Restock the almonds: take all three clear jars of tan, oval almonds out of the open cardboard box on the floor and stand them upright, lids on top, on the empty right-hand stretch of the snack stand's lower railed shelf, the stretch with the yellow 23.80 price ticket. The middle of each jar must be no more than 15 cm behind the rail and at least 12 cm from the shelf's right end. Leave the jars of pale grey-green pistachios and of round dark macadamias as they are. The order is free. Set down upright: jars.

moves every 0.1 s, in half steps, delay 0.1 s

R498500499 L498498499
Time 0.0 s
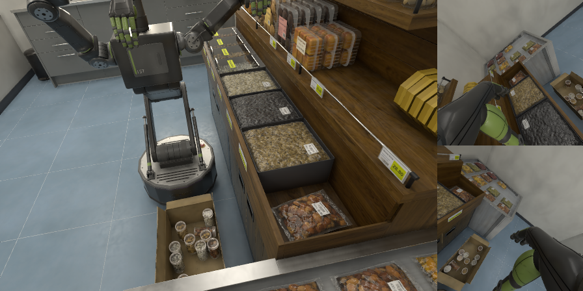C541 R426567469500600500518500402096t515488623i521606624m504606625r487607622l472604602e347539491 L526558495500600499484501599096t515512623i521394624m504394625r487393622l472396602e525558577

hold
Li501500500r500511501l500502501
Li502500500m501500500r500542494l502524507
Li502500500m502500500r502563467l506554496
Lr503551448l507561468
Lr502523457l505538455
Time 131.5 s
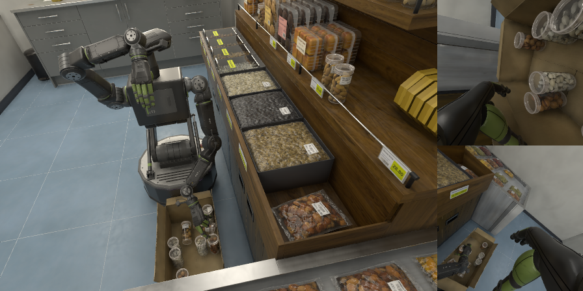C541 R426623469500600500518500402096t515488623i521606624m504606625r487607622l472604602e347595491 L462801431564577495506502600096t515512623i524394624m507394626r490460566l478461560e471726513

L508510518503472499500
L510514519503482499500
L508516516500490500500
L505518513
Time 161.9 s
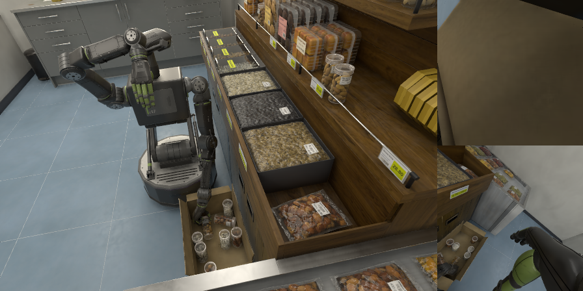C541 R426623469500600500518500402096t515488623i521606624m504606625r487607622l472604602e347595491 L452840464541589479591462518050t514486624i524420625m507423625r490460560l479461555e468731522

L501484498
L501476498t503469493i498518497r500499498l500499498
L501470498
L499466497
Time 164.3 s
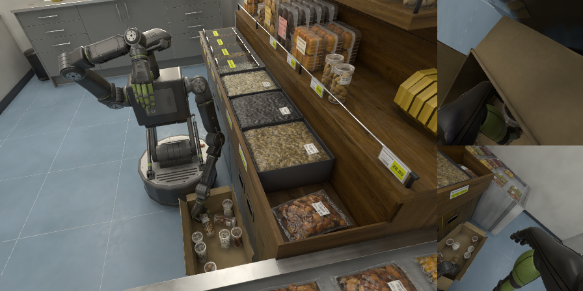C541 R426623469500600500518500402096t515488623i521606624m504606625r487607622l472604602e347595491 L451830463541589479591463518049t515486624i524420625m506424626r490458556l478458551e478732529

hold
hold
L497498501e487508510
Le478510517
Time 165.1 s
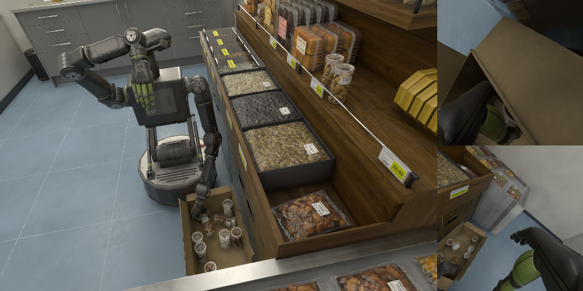C541 R426623469500600500518500402096t515488623i521606624m504606625r487607622l472604602e347595491 L451830463541589479591462518049t515486624i524420625m506424626r490458556l478458551e474734532

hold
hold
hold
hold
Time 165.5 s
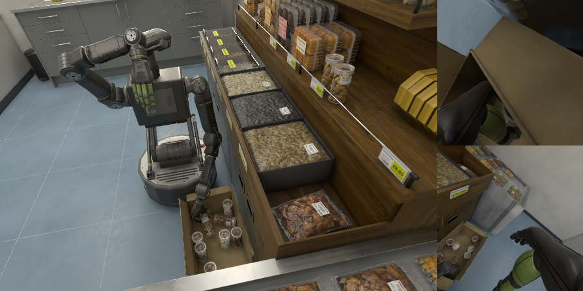C541 R426623469500600500518500402096t515488623i521606624m504606625r487607622l472604602e347595491 L451830463541589479591462518049t515486624i524420625m506424626r490458556l478458551e474734532

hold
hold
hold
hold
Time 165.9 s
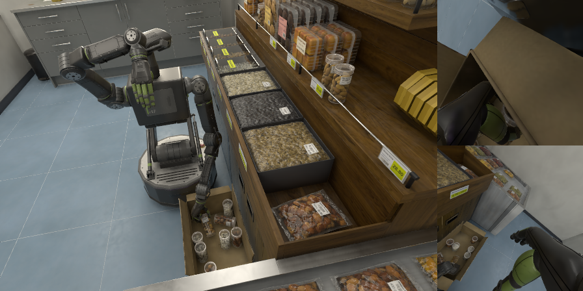C541 R426623469500600500518500402096t515488623i521606624m504606625r487607622l472604602e347595491 L451830463541589479591462518049t515486624i524420625m506424626r490458556l478458551e474734532

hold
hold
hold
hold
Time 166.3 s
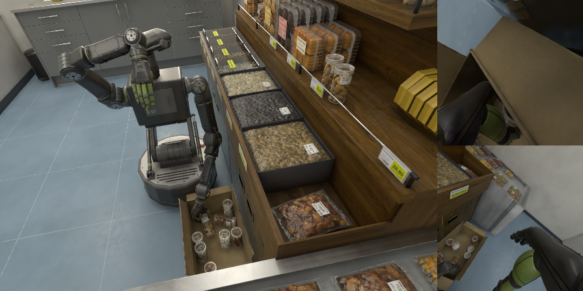C541 R426623469500600500518500402096t515488623i521606624m504606625r487607622l472604602e347595491 L451830463541589479591462518049t515486624i524420625m506424626r490458556l478458551e474734532

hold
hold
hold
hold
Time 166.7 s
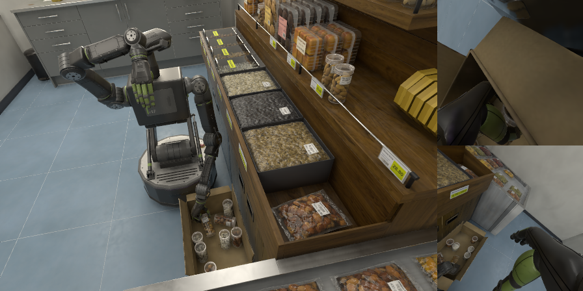C541 R426623469500600500518500402096t515488623i521606624m504606625r487607622l472604602e347595491 L451830463541589479591462518049t515486624i524420625m506424626r490458556l478458551e474734532

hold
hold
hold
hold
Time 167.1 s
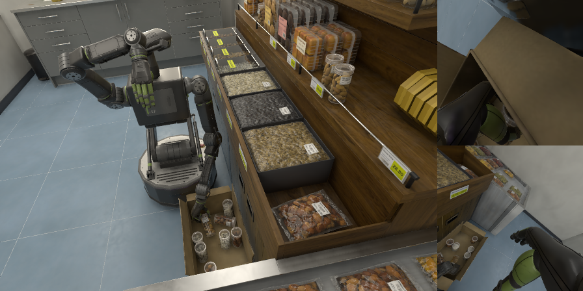C541 R426623469500600500518500402096t515488623i521606624m504606625r487607622l472604602e347595491 L451830463541589479591462518049t515486624i524420625m506424626r490458556l478458551e474734532

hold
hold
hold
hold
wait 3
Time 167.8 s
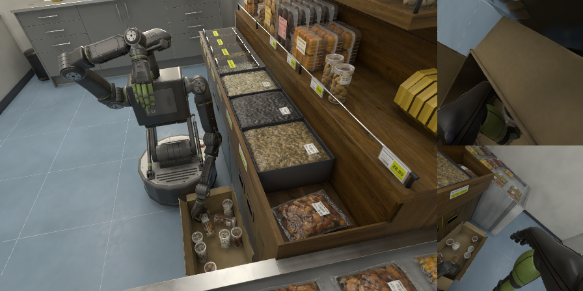C541 R426623469500600500518500402096t515488623i521606624m504606625r487607622l472604602e347595491 L451830463541589479591462518049t515486624i524420625m506424626r490458556l478458551e474734532

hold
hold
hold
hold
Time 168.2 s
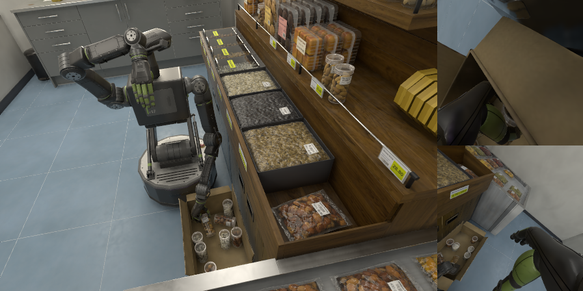C541 R426623469500600500518500402096t515488623i521606624m504606625r487607622l472604602e347595491 L451830463541589479591462518049t515486624i524420625m506424626r490458556l478458551e474734532

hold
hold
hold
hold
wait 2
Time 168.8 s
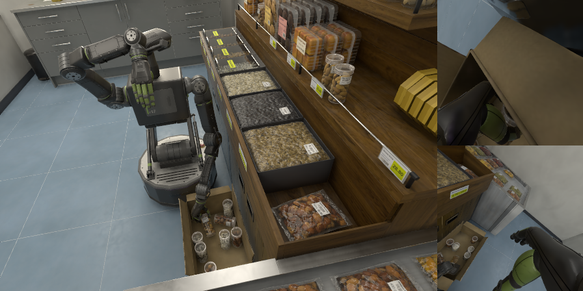C541 R426623469500600500518500402096t515488623i521606624m504606625r487607622l472604602e347595491 L451830463541589479591462518049t515486624i524420625m506424626r490458556l478458551e474734532

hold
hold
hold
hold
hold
